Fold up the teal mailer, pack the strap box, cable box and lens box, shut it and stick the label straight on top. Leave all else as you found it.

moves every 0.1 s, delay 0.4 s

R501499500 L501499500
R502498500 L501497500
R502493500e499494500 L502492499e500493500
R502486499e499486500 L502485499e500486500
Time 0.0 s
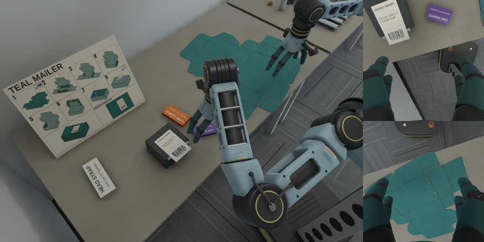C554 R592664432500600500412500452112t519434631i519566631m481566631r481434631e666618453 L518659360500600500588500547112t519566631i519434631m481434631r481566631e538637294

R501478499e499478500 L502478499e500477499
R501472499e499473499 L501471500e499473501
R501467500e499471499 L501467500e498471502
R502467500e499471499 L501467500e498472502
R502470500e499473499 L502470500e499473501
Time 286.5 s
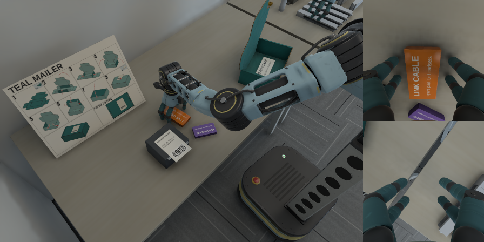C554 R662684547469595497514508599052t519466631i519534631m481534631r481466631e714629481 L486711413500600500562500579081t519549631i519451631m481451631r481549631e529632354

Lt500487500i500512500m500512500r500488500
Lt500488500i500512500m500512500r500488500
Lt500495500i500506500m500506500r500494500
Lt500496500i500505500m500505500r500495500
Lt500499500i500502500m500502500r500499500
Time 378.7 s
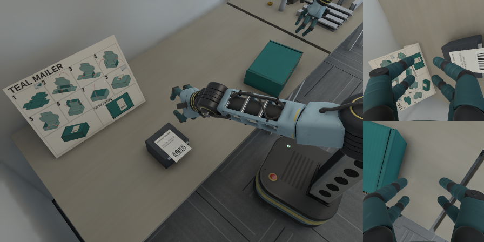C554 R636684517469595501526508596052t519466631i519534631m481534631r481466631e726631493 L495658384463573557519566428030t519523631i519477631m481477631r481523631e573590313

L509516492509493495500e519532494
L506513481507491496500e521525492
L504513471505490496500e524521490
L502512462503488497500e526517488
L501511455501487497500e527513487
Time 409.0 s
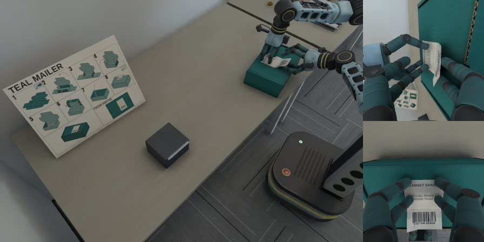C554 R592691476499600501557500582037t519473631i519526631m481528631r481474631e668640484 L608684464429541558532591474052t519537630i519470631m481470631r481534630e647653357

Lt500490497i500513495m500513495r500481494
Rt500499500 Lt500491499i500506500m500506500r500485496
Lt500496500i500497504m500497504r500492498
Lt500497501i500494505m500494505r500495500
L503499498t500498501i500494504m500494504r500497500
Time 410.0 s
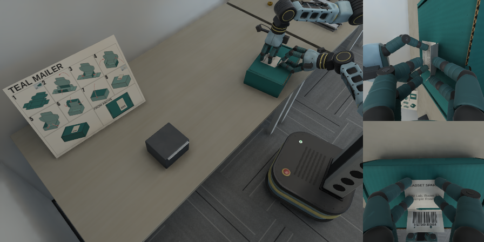C554 R592691476499600500557501582037t519473631i519526631m481527631r481474631e668640484 L607685465429541558532591474015t519521631i519490629m481490629r481517631e647653357

Lt500511501i500484502m500485502r500514501
Ri500502502 Lt500510501i500479503m500480503r500519501
L499501501i500481503m500481503r500520501
Li500488501r500519501
Lm500493501r500517501
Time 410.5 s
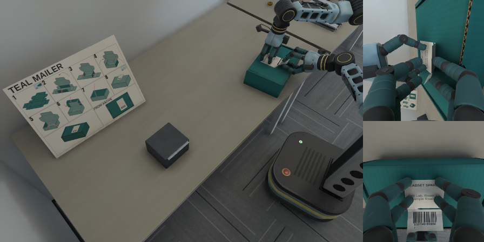C554 R592691476498600500557501582037t519473631i519526631m481527631r481474631e669640484 L608686464429541558532591474019t519525630i519489628m481489628r481519630e648653357

Li500496500r500516500
Lt500503500i500495500m500495500r500518500
Lr500518499
Lr500519499
Ri500503502 Lt500502500
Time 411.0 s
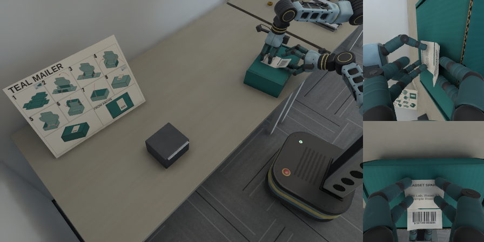C554 R592691476498600501557501582037t519473631i519526631m481527631r481474631e669640484 L608685464429541558532591474049t519533631i519468631m481468631r481532631e648653357

Lt500505500i500497500m500496500r500521498
Lt500506500m500497500r500521498
Lt500506500r500522498
Rt499499500 L500505500t500506500
Lt500506500r500521498
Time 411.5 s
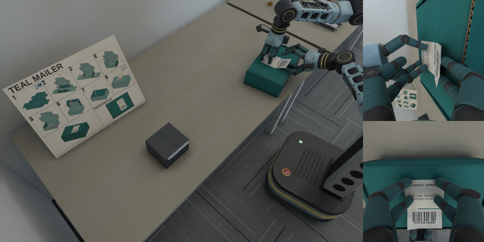C554 R592691476498600501557500582037t519473631i519526631m481527631r481474631e669640484 L608685464430542557532591473055t519535631i519464631m481464631r481535631e648653357

Lt500507500r500522498
Lt499510500i500497500m500497500r500525497
Lt499511500r500525497
Lr500526496
Rt501500500 L500506500t500511500r500526496
Rm500500499 Lt500512500r500527496
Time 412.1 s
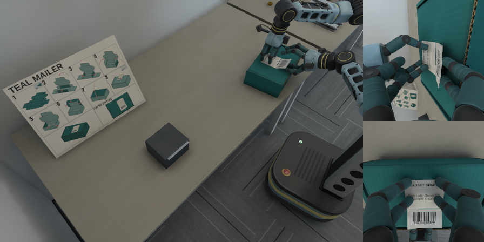C554 R592691476498600501557500582037t518473631i519526631m481527631r481474631e668640484 L608685464429541558531591474060t519537631i519462631m481462631r481537631e648653357

Lt500512500
Lt500512499r500527496
Rm500500501 Lt500512499
Ri500504501 Lt500516498i500497500m500497500r500530494
Lr500531494
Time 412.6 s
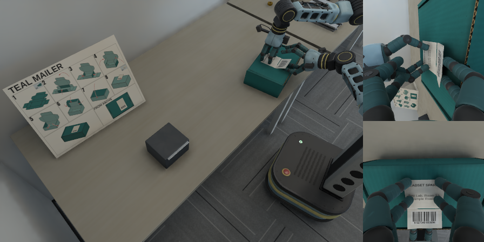C554 R592691476498600501557500582037t519473631i519526631m481526630r481474631e668640484 L608684464429540558531592474064t519539631i519459631m481459631r481540631e647653357

Rr500499499 Lt500517498r500532494
Lt500517498
Rr500499500 Lt500517498r500532493
Ri500503502 Lt500517498r500532493
Rt500500501r500500501 Lt500518498r500532493
Lr500533493
Rr500501500 Lt500518498r500533492
Lt500518497r500533492
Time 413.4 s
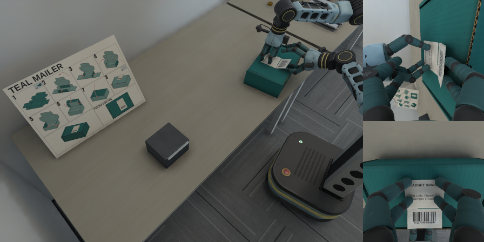C554 R592691476498600500556501583037t519474631i519527631m481527631r481473631e668640484 L607683464429540558531592475070t519542631i519457631m481457631r481542631e647653357

Lt500519497
Rm500500499
Lr500534491
hold
Rt499499500 L501509499t500519497
Rm500500501 L502504499t500520497r500534491
L503498498r500534491
L507498495
L511500492t500510498i500501500m500501500r500517496
L514502490t500492500i500510500m500510500r500490501
L515502489t500478500i500526497m500526497r500470499
L516497489t500469497i500538491m500538491r500455493
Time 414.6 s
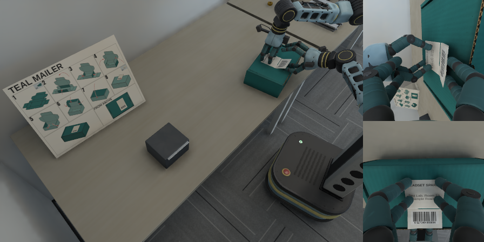C554 R592691476498600500557501582037t518473631i519527631m481527631r481473631e669640484 L608682464429540558531592475077t518549631i519457631m481457631r481550631e648653356

Rt501500500 L517492486t500472495i500534489m500534489r500459489
L514486479t500507501i500483502m500483502r500511501
L507481470t500509503i500478506m500478506r500518505
L497476459t500514502i500473506m500473506r500525505
Rm500500499 L490473454r500512501e486480454
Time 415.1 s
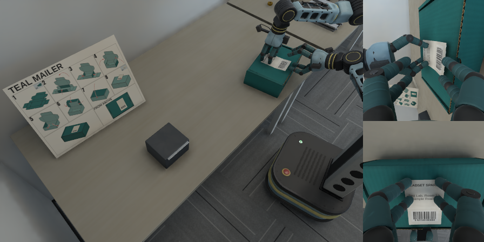C554 R592691476499600500557501582037t518473631i519527631m481527631r481473631e669640484 L614681460429541558532591474026t519527629i519485627m481485627r481520629e651651352

L490480465t500504500
L493489482
Rt500499500
Rm500500501
hold
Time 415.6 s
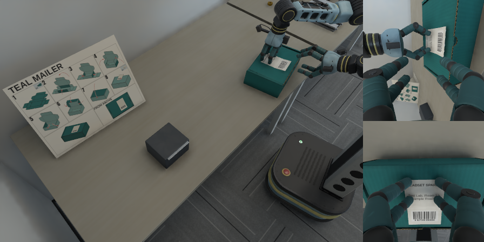C554 R592691476499600500557500582037t519473631i519527631m481526631r481473631e668640484 L615671444430541558532591474055t519536631i519465631m481465631r481535631e648644335

hold
hold
hold
L499501501
Rt500499501
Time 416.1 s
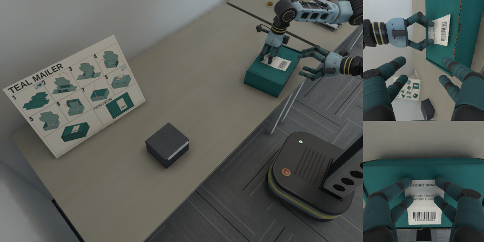C554 R592691476499600501557500582037t519473631i519527631m481527631r481473631e668640484 L614670442429541558532591474058t518537631i519463631m481463631r481537631e648644334

hold
L500501501
hold
hold
R501505501
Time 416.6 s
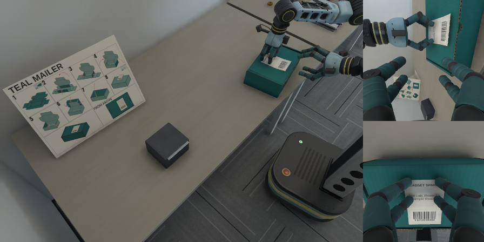C554 R592691476499600501557500582037t519473631i519527631m481527631r481473631e668640484 L614670442429541558532591474058t518537631i519463631m481463631r481537631e648644334

R501502501
R501498500m500500499
R501495500
R501491500
R504490499t500501499i500501500m500500501
R514492492i500498499m500500501
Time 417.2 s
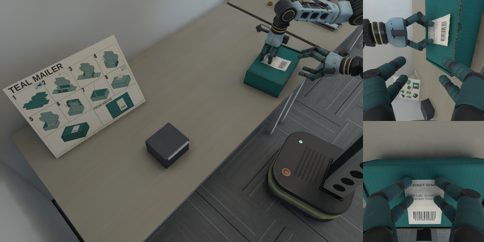C554 R592691476499600500557501582037t519473632i519527631m481527631r481473631e669640484 L614670442429541558532591474058t518537631i519463631m481463631r481537631e648644334

R525495484
R532498478i500498499e525515499
R533500477
R525506483
R515511490
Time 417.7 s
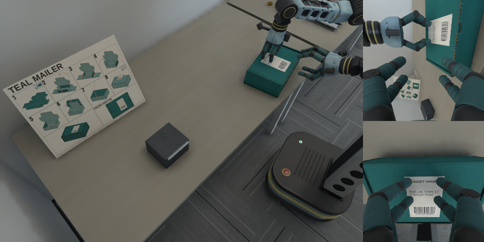C554 R594688475499600499557501582038t519474631i519528632m481527631r481473631e672642484 L614670442429541558532591474058t518537631i519463631m481463631r481537631e648644334

R507515496
R503516499
R502511500
hold
hold
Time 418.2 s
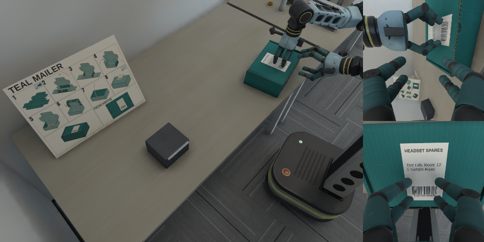C554 R605690467499600499557501582037t519474631i519527631m481527631r481473631e679647483 L614670442429541558532591474058t518537631i519463631m481463631r481537631e648644334

hold
R501502500t500500501
R501498500i500501501
R501494500m500501500 L500500500
R501487501
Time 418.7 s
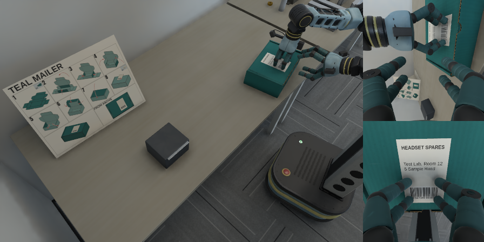C554 R605692467499600500557501582036t519474631i519526630m481526631r481473631e680647483 L614670442429541558532591474058t518537631i519463631m481463631r481537631e648644334

R503473507
R506462514499500501500t500497500i500502500m500503500r500497500
R510464522499499503500
R513473527498498504500t500495500i500505500m500504500r500495500
R516481530498497505500e520501522
R517485533497497506500t500495500i500505500m500505500r500495500
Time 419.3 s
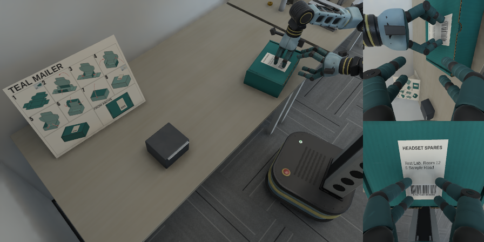C554 R605686469499600499557502582038t519473632i519527631m481527631r481473631e680647484 L613670442429541558532591474058t518537631i519463631m481463631r481537631e648644334

R518486533497497506500
R518487533497496506500t500495500i500505500m500505500r500495500
R518487533498496506500m500504500r500496500
R517488531498497506500
R512491522
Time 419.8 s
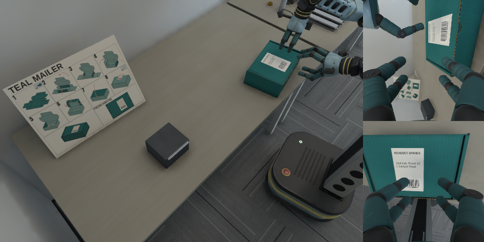C554 R611675481491600495554509584049t519467632i519532631m481532631r481468631e688647493 L613670442429541558532591474058t518537631i519463631m481463631r481537631e648644334

R507496511499499502500
hold
hold
hold
hold
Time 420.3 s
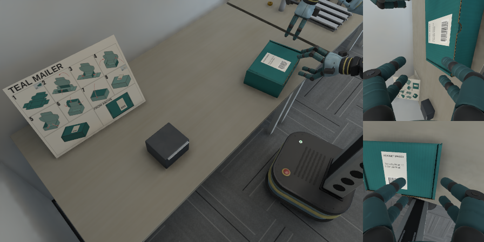C554 R617670493483598491549516586057t519463632i519536631m481536631r481464631e697647498 L614670442429541558532591474058t518537631i519463631m481463631r481537631e648644334

R506497505t500497500i500504500m500503500r500497500e506495511 L495497492t500503500i500497500m500497500r500503500
R511495511t500494500i500506500m500506500r500494500e512491519 L488494485t500506500i500494500m500494500r500506500
R515494515i500506500m500506500r500494500e517488525 L483492479
R516494516t500495500i500506500m500506500r500494500e518487525 L482491478t500505500i500495500m500495500r500505500
R517494517t500496500i500505500m500505500r500495500e519485525 L481491478t500504500i500495500m500495500r500505500
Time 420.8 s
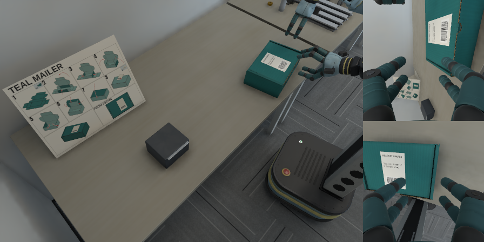C554 R617670494483598491549516586057t519463632i519536631m481537631r481463631e697646499 L614670442429541558532591474058t518537631i519463631m481463631r481537631e647643334

R517494517t500494500i500506500m500506500r500494500e519484523 L481491480t500505500i500494500m500494500r500506500
R517494517m500505500r500495500e518486518 L482491490t500504500i500495500m500495500r500505500
R516494517t500494500i500506500m500506500r500494500 L481491499t500505500i500494500m500494500r500506500
R516494517 L479491497t500504500i500495500m500495500
R515494516e516490511 L479492490t500503500
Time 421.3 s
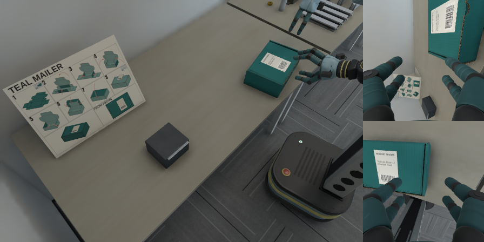C554 R624668500483598491549516586073t519455632i519545631m481544631r481456631e705640510 L606667433430541558532591474073t518545631i519456631m481456631r481544631e640637325

R511496510r500498500e512491509 L485494489r500502500
hold
hold
hold
L501500499
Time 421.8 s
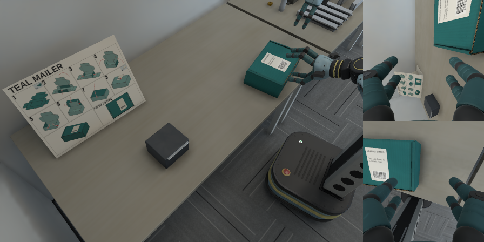C554 R630666508483598491549517586086t519449632i519551632m481551631r481449631e712636515 L597663430430541558532591474086t518551631i519449631m481449631r481551631e634634322

hold
hold
hold
hold
hold
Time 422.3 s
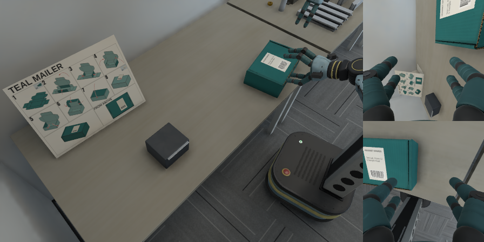C554 R631665508483598491549516586086t519449632i519551632m481551631r481449631e713636515 L596663429429541558532591474087t518551631i519449631m481449631r481551631e633633321

hold
hold
hold
hold
